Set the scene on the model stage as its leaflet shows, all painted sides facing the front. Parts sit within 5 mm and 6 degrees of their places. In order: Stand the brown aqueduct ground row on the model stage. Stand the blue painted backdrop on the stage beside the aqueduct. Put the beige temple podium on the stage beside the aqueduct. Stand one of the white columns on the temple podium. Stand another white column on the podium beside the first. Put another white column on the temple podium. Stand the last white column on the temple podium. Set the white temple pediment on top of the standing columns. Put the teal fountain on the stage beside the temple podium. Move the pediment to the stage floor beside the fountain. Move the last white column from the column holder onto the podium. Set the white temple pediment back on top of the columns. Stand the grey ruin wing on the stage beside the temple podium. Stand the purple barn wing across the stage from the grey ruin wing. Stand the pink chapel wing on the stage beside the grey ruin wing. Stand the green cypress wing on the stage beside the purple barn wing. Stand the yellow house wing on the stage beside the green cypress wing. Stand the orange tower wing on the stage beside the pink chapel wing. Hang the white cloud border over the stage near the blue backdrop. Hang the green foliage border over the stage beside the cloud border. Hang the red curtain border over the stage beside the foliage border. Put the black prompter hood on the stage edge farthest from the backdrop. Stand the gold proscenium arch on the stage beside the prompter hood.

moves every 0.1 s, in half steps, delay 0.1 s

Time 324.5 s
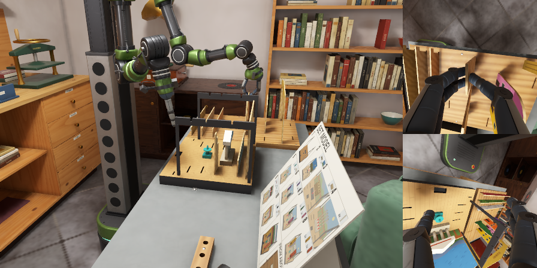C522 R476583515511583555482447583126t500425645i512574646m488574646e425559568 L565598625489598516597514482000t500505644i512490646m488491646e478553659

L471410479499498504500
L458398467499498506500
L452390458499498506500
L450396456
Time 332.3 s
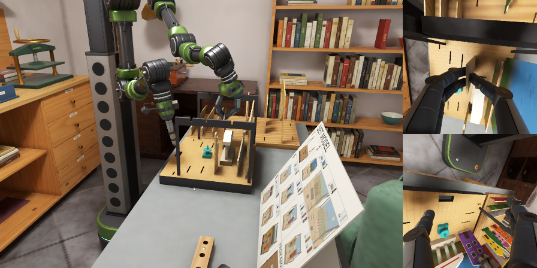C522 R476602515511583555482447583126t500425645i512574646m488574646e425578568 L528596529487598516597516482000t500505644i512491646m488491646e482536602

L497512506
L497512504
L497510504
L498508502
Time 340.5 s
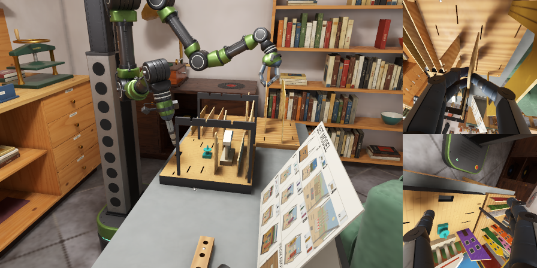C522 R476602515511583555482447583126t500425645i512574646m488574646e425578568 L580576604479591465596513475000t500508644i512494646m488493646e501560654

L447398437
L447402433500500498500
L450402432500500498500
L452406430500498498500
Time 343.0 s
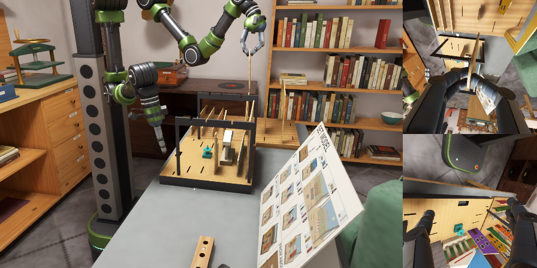C522 R469602502511583555482447583126t500425645i512574646m488574646e417578554 L554539565482592465597510477000t500508644i512494646m488493646e498549621

hold
hold
hold
hold
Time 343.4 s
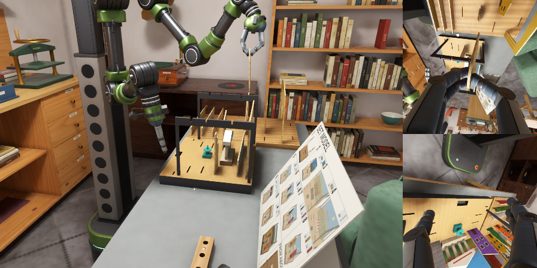C522 R468602500511582555482447583126t500425645i512574646m488574646e417578554 L553539562483592465597509477000t500508644i512494646m488493646e497549620

hold
hold
hold
hold
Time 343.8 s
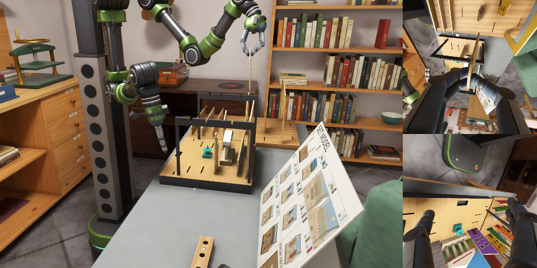C522 R468602501511583555482447583126t500425645i512574646m488574646e418578554 L553539564483592465597510477000t500508644i512494646m488493646e498549620

L490492488
L482486473498500502500
L468476447496502501500
L457472425495502503500
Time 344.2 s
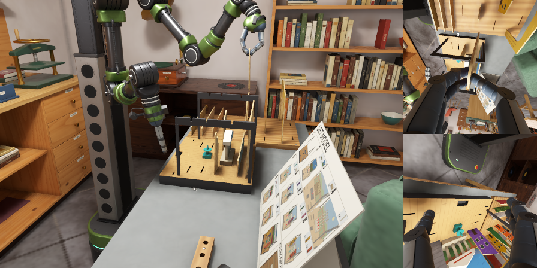C522 R468602501511583555482447583126t500425645i512574646m488574646e417578554 L552538560482592465597510477000t500508644i512494646m488493646e497548618

L444474402495502503500
L436482389495502503500
L431498384495502503500
L431514384495502503500
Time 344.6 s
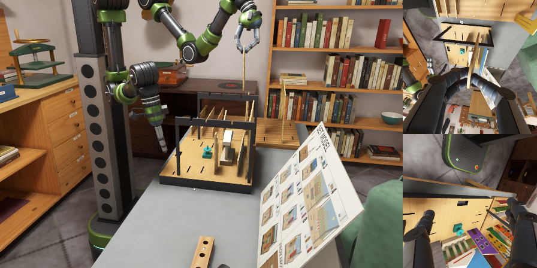C522 R468602501511583555482447583126t500425645i512574646m488574646e417578554 L542534543480591463596511475000t500508644i512494646m488493646e493544608

L432532389497502504500
L433548393497502504500
L435558397499502504500
L434566399
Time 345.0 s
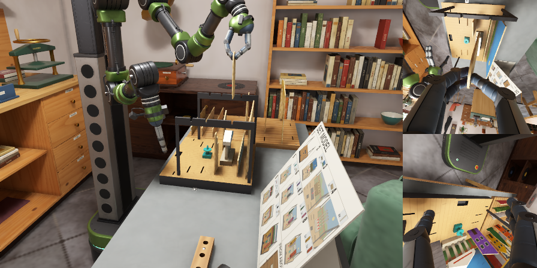C522 R468602501511583555482447583126t500425645i512574646m488574646e417578554 L531540523477590462596513474000t500508644i512494646m488493646e485543601

L436570401502500502500
L436574403502500502500
L437576406502500502500
L437580408t500477487i500524486
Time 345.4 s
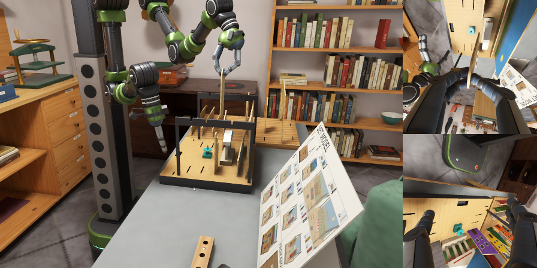C522 R468602501511583555482447583126t500425645i512574646m488574646e417578554 L520553506475590464595516474000t500508644i512494646m488493646e478542595

L439584412500500498500
L440588418
L444594429499500494500
L450598440
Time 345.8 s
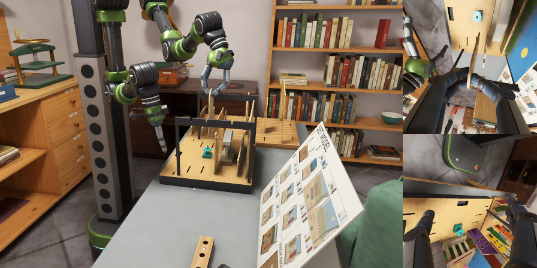C522 R468602501511583555482447583126t500425645i512574646m488574646e417578554 L510568490475590465595516473000t500508644i512494646m488493646e472539590

L466596460499500494500
L481588479
L493568495
L496550501
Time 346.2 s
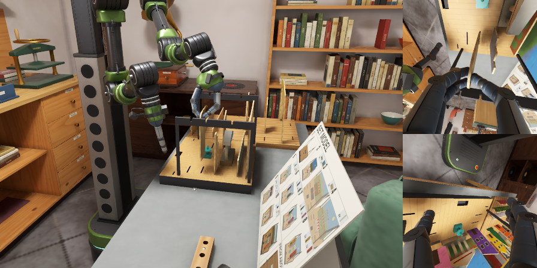C522 R468602501511583555482447583126t500425645i512574646m488574646e417578554 L504584483478591465595513473000t500508644i512494646m488493646e469539588

L497526504
hold
hold
L499498504498500498500
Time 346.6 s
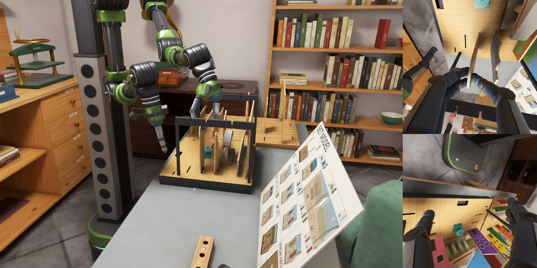C522 R468602501511583555482447583126t500425645i512574646m488574646e417578554 L504589483478591464595513473000t500508644i512494646m488493646e469540588

hold
hold
hold
L498498500500496500500
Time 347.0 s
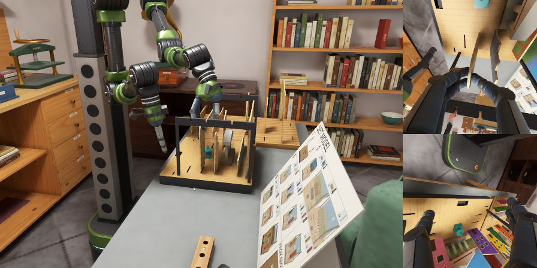C522 R468602501511583555482447583126t500425645i512574646m488574646e417578554 L504589483478591464596512473000t500508644i512494646m488493646e468540589

L498500498
L496500497498496502500
L498500500
hold
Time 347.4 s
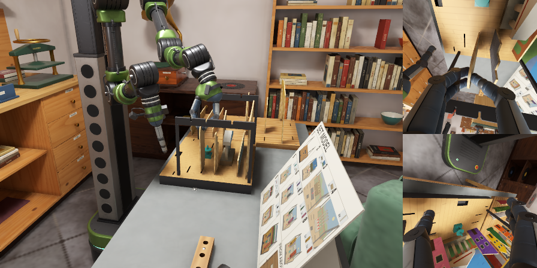C522 R468602501511583555482447583126t500425645i512574646m488574646e417578554 L504589482479590463596513475000t500508644i512494646m488493646e468540588

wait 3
L499500504
L499502504
L499504504
L499504504
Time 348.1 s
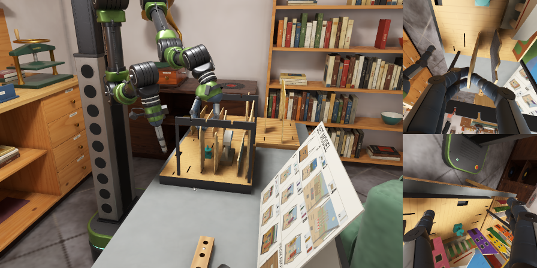C522 R468602501511583555482447583126t500425645i512574646m488574646e417578554 L504590482479590463596513475000t500508644i512494646m488493646e468540589

hold
L499502504
L498502502
L498502502
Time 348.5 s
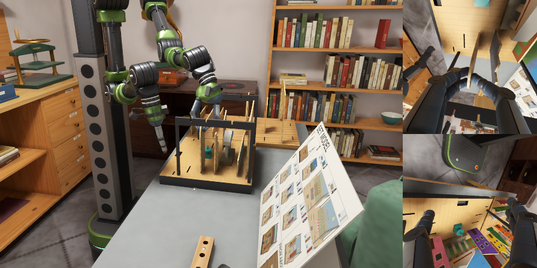C522 R468602501511583555482447583126t500425645i512574646m488574646e417578554 L505591483479590463596513475000t500508644i512494646m488493646e469540589

L498504502
hold
L497508504
L499498504
Li500525485m500521488
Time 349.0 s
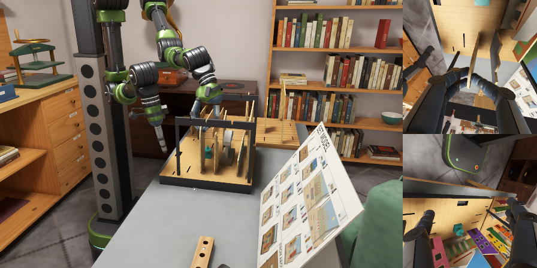C522 R468602501511583555482447583126t500425645i512574646m488574646e417578554 L504591482479590462596512475000t500508644i512494646m488493646e469540588

hold
hold
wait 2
L497494504
L497492504
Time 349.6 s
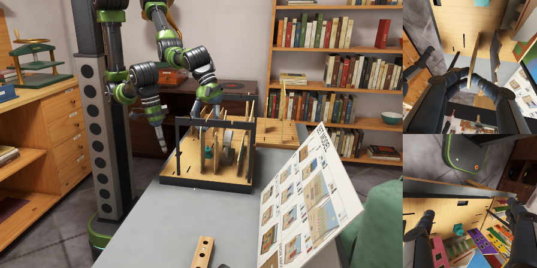C522 R468602501511583555482447583126t500425645i512574646m488574646e417578554 L505591482479590463596513475000t500508644i512494646m488494646e469540589

L495490503500498498500
L494492501
L494494501
L496496501
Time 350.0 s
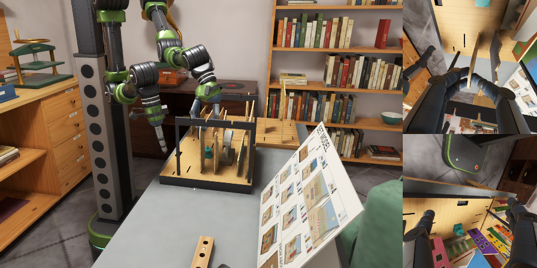C522 R468602501511583555482447583126t500425645i512574646m488574646e417578554 L504590482479591463596512476000t500508644i512494646m488494646e468540589

hold
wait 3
L495498503
L495500503
L496502501
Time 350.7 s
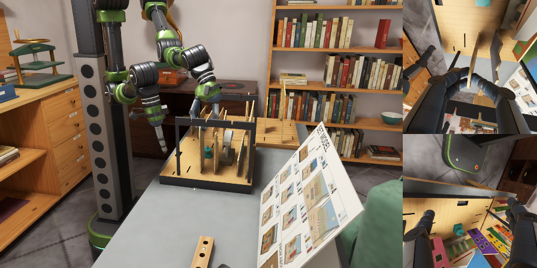C522 R468602501511583555482447583126t500425645i512574646m488574646e417578554 L504590482480591463596512476000t500508644i512494646m488494646e468540589

L498504502
hold
L499502504
L499502504
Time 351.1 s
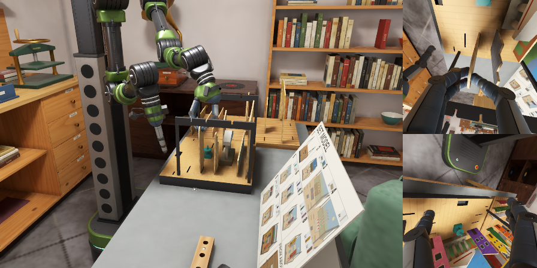C522 R468602501511583555482447583126t500425645i512574646m488574646e417578554 L503591482480591463596512476000t500508644i512494646m488494646e468540589

L499502504
L500502502
L498504502
L498508502t500478488
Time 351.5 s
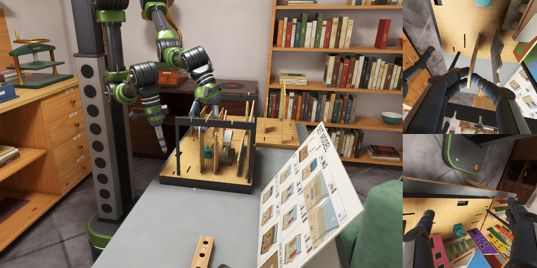C522 R468602501511583555482447583126t500425645i512574646m488574646e417578554 L504591482480591463596512476000t500508644i512494646m488494646e468540589

L497510504
L499512504
L500512502502500500500
L500512502
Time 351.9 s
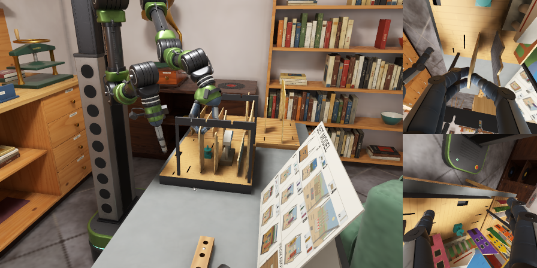C522 R468602501511583555482447583126t500425645i512574646m488574646e417578554 L504593482480591463596512476000t500508644i512494646m488494646e468540588

L500510502
L499510504
hold
L497506504
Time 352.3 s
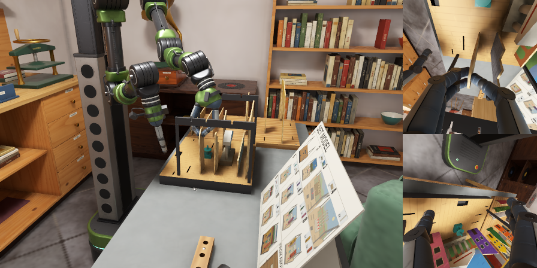C522 R468602501511583555482447583126t500425645i512574646m488574646e417578554 L504595482479591464596512476000t500508644i512494646m488494646e468539588

L498498502
hold
hold
L497498504
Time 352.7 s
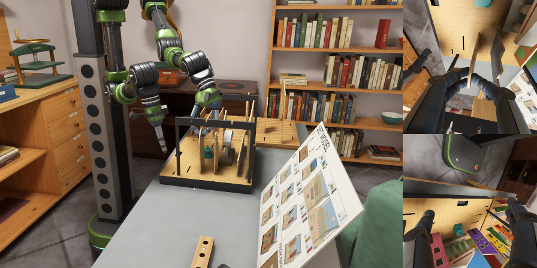C522 R468602501511583555482447583126t500425645i512574646m488574646e417578554 L504595482479591464596512476000t500509644i512494646m488494646e468539588

hold
hold
Lt500483492i500519490m500516492
Lt500494498i500507497m500506498
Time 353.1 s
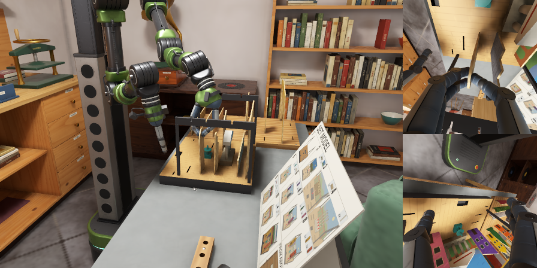C522 R468602501511583555482447583126t500425645i512574646m488574646e417578554 L504595482479591464596512476000t500510645i512494646m488493646e468539588

Lt500501500i500499500m500499500
Lt500502500i500498500m500498500
Lt500503500i500497500m500497500
Lt500504500i500496500m500496500
Lt500511500i500489500m500489500
Lt500508500
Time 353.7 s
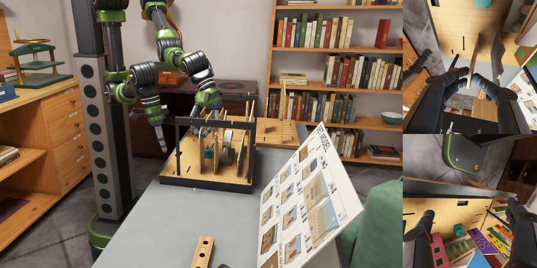C522 R468602501511583555482447583126t500425645i512574646m488574646e417578554 L504595482479591464596512476007t500514645i512490646m488489646e468539588

hold
hold
hold
L497496504i500499500
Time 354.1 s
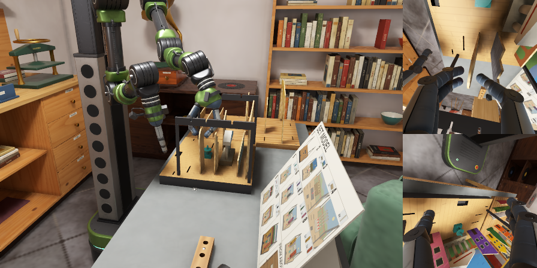C522 R468602501511583555482447583126t500425645i512574646m488574646e417578554 L504595482479591464596512476023t500521645i512481646m488480646e468539588

L497494504
L497482504
L500466502
L501440504
L505418509502502502500
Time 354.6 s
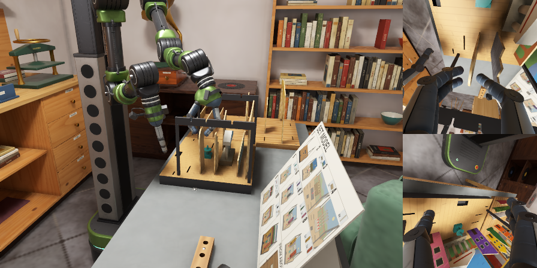C522 R468602501511583555482447583126t500425645i512574646m488574646e417578554 L504592482479591464596512476023t500521645i512480646m488480646e468539588

L518412527508502503500
L534416546514502504500
L551438575520500501500
L560454596522500499500
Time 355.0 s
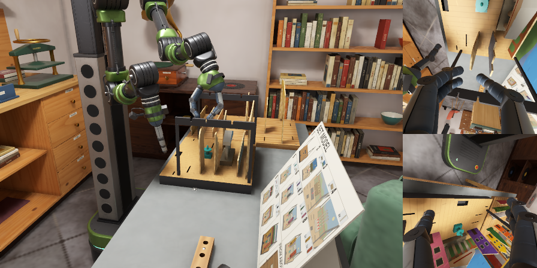C522 R468602501511583555482447583126t500425645i512574646m488574646e417578554 L508578487478592468596515476023t500521645i512480646m488480646e471538588

L562470613523500495500
L556478622523500493500
L552482623524500491500
L552486625524500489500
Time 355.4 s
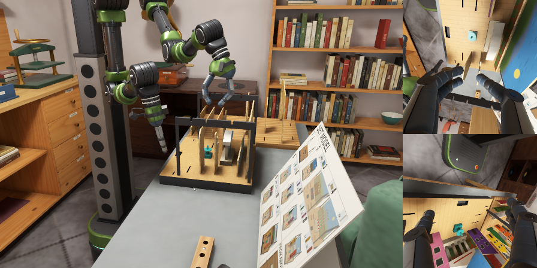C522 R468602501511583555482447583126t500425645i512574646m488574646e417578554 L518572506480596480596515478023t500521645i512480646m488480646e475544595

L554486624522502489500
L556488624524502491500
L560492622523502493500
L562496623525500496500
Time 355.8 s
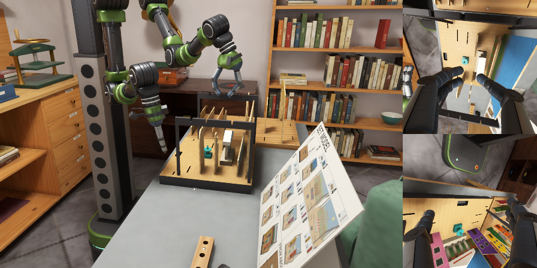C522 R468602501511583555482447583126t500425645i512574646m488574646e417578554 L528570527486599493597512480023t500521645i512480646m488480646e478549602

L563502621525500496500
L563510619525500496500
L563524615525502496500
L564536613525500496500
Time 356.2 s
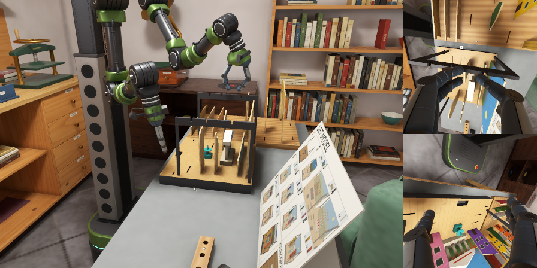C522 R468602501511583555482447583126t500425645i512574646m488574646e417578554 L539571548488599507597513481023t500521645i512480646m488480646e481553609

L562548611525502496500
L559554606525500496500
L552568597523502497500
L546578582519500497500
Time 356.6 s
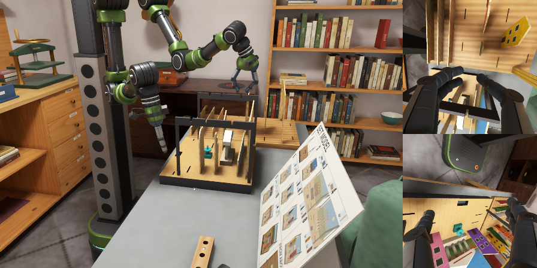C522 R468602501511583555482447583126t500425645i512574646m488574646e417578554 L550579566490597521598513483023t500521645i512480646m488480646e483557616

L532586557512500498500
L517584533509500497500
L504580513
L499572504
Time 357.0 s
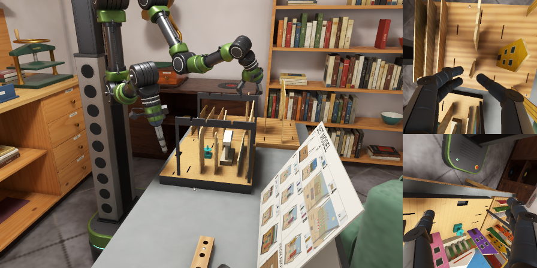C522 R468602501511583555482447583126t500425645i512574646m488574646e417578554 L556594576491595529598514484023t500521645i512480646m488480646e482560621

L496560501
L498544502
L498524502
hold
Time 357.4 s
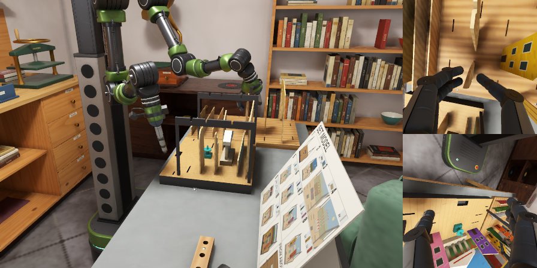C522 R468602501511583555482447583126t500425645i512574646m488574646e417578554 L555604576492595530598514484023t500521645i512480646m488480646e481561622

hold
hold
Lt500497500i500504500m500504500
hold
Lt500496500i500504500m500504500
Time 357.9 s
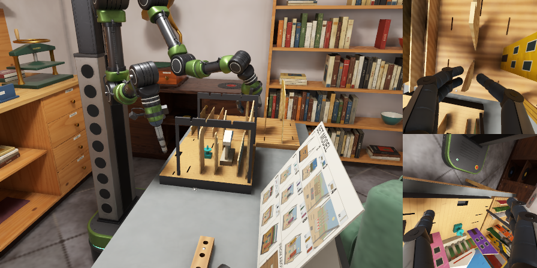C522 R468602501511583555482447583126t500425645i512574646m488574646e417578554 L555605576492595529598514483020t500519645i512482646m488482646e481561622

Lt500496500i500504500m500505500
Li500504500
Lt500496500i500504500m500505500
Li500505500m500505500
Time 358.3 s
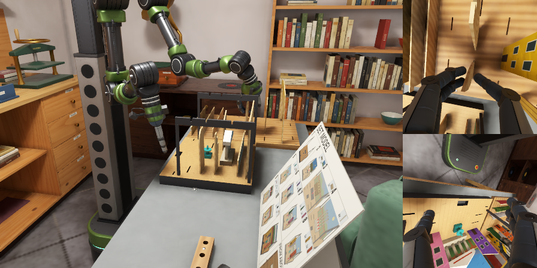C522 R468602501511583555482447583126t500425645i512574646m488574646e417578554 L555605576492595529598514483011t500515645i512486646m488487646e481561622

Lt500496500i500505500m500505500
Lt500496500i500505500m500505500
Li500505500m500505500
Li500505500m500505500
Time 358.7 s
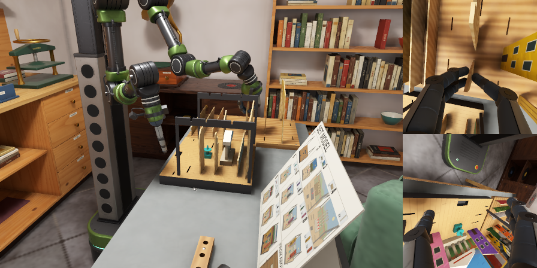C522 R468602501511583555482447583126t500425645i512574646m488574646e417578554 L555605576492595529598514483002t500511645i512492647m488492647e481561622

Lt500491496i500507497m500507497
Lt500481489i500514492m500514492
Lt500473483i500520488m500520488
hold
